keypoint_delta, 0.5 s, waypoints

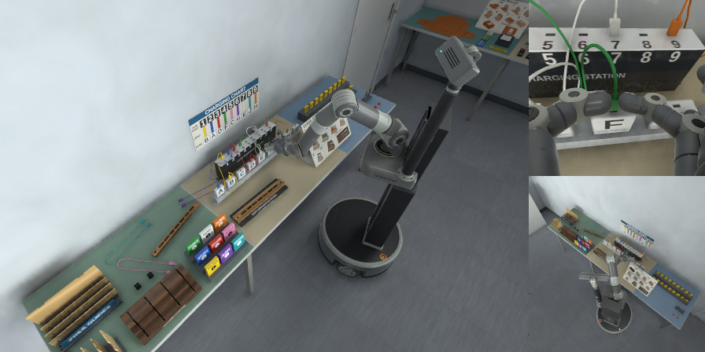R 36 1308 1379, -57 44 69, 76 -3 65, 6, tips 0 -17 157, 30 94 176, 0 12 161, -30 95 176. Base. Camera 1442, 0 76 65, 100 0 0

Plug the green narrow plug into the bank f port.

R500504500504500503496500496t500507496i500500500m500490494r500500500 B500500500
